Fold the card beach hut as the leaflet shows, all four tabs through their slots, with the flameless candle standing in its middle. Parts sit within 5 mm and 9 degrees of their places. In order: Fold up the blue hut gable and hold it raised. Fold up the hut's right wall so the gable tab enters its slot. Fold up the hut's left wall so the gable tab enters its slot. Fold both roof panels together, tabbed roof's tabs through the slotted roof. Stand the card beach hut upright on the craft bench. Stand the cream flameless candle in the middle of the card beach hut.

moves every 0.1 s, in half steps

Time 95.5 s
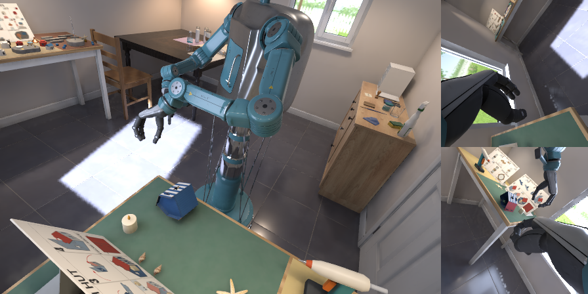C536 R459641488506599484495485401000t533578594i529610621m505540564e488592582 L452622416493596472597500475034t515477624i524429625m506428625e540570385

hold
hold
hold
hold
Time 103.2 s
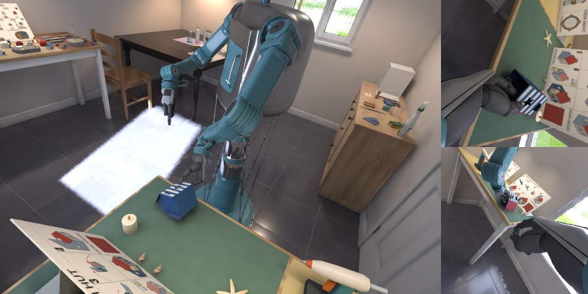C536 R459641488506599484495485401000t533578594i529610621m505540564e488592582 L486649392432504427460415533000t515459624i522448624m506449625e527577395

L511458490508496519500
L514468488511496525500
L518476485513496529500
L519482484515496533500
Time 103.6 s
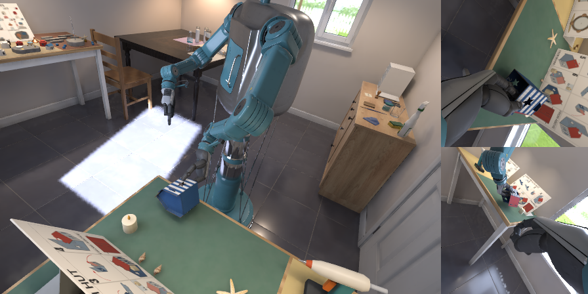C536 R459641488506599484495485401000t533578594i529610621m505540564e488591582 L489642389434498425476406524000t515459624i522448624m506449625e532572389

L520484482515496533500
L520488482515496533500
L521494485514494534500
L519498484514494534500
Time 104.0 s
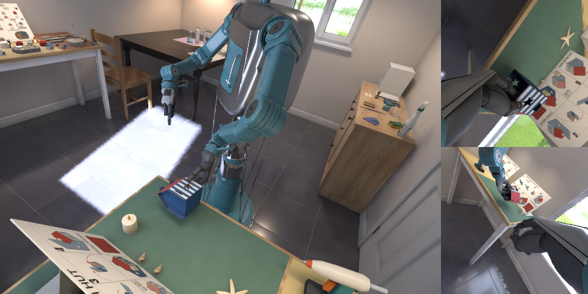C536 R459641488506599484495485401000t533578594i529610621m505540564e488591582 L494640386439490422500401512000t515459624i522448624m506449625e540569384

L519502484515496533500e522492490
L519504484515496533500
L519506484515496533500
L519506484515496533500
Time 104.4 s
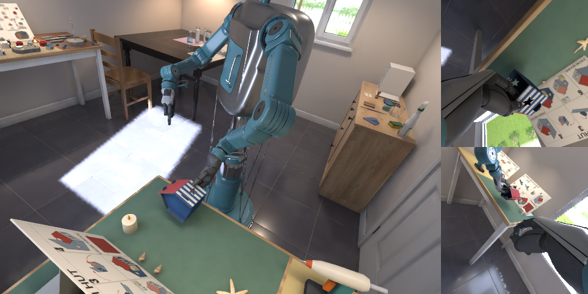C536 R459641488506599484495485401000t533578594i529610621m505540564e488591582 L498640382444485418524403501000t515459624i522448624m506449625e545568382

L518506485515496533500
L518506485515494533500
L518508485515494533500
L518508485515496533500t502475488
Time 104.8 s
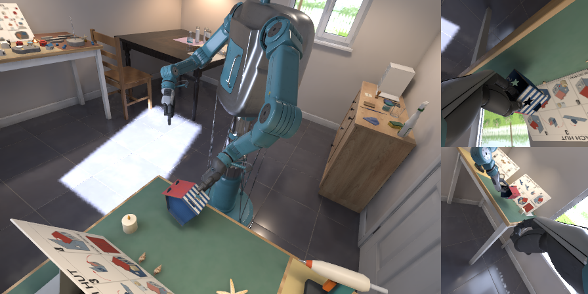C536 R459641488506599484495485401000t533578594i529610621m505540564e488591582 L502642379452482414547412492000t515459624i522448624m506449625e549568382

L517508487515496533500
L515508486515496533500
L515510486517496534500
L515510486517494534500
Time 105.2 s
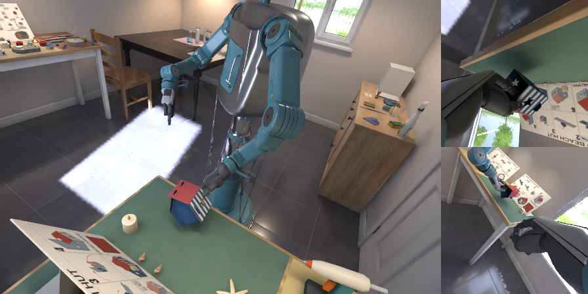C536 R459641488506599484495485401000t533578594i529610621m505540564e488591582 L506644375459482411567428484000t515459624i522448624m506449625e552570383

L514510488515494533500
L514510488515496533500
L514510488515496533500
L512510488515494533500e498516511
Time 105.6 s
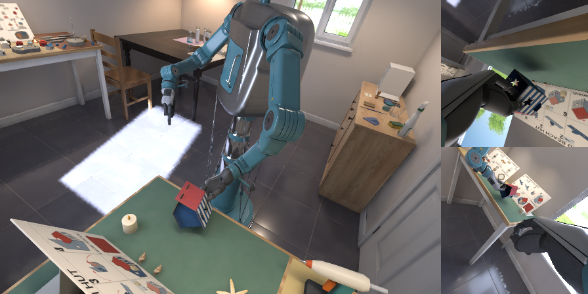C536 R459641488506599484495485401000t533578594i529610621m505540564e488591582 L509646373467483407583448480000t515459624i522448624m506449625e554573385

L512514488515494533500
L510518487517494534500
L511522490517496534500
L511522490515496533500
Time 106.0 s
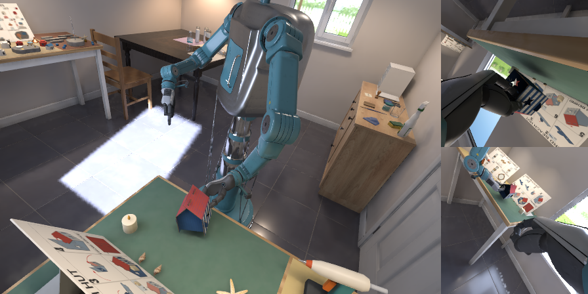C536 R459641488506599484495485401000t533578594i529610621m505540564e488592582 L512650370474487404594473478000t515459624i522448624m506449625e554579388

L511524490516494531500
L509522489515494530500
L507520492513496524500t501475489m499513493
L506514494509498520500
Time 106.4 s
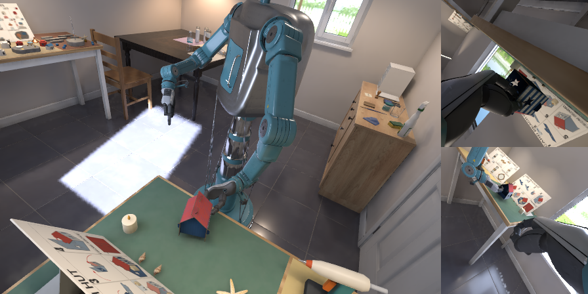C536 R459641488506599484495485401000t533578594i529610621m505540564e488592582 L513654368479492403598492480000t515459624i522448624m506449625e555585394

L504508498
hold
hold
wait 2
L499500497t501475488i499510496m496514492
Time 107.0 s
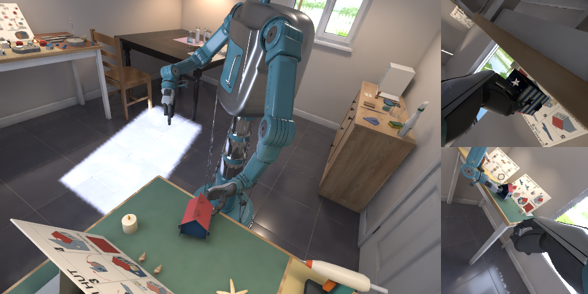C536 R459641488506599484495485401000t533578594i529610621m505540564e488592582 L514655368480493402598497480000t515459624i523448624m508449625e555586395

hold
hold
Li497509497
hold
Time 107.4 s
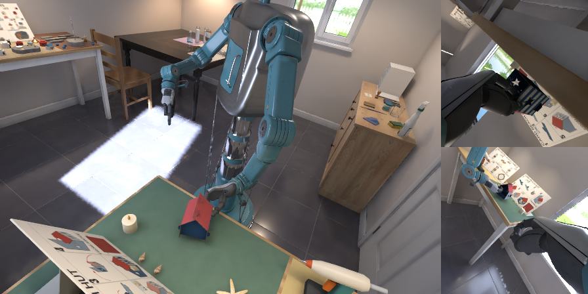C536 R459641488506599484495485401000t533578594i529610621m505540564e488592582 L514655367480493402598497480000t516459624i524448625m509449625e555586395

hold
L498508499
L498516499499502497500
L500516500
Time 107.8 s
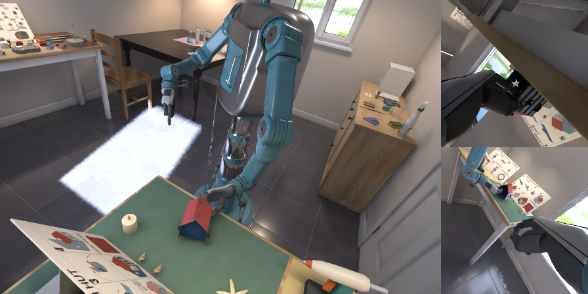C536 R459641488506599484495485401000t533578594i529610621m505540564e488592582 L514657367479492403598496479000t516459624i523447625m508449625e555587396

L500514500499502497500t500481491i499508496m497512493
L500508500t500493498i500503499m499504498
Lt500501500i500499500m501499500
Li500498500
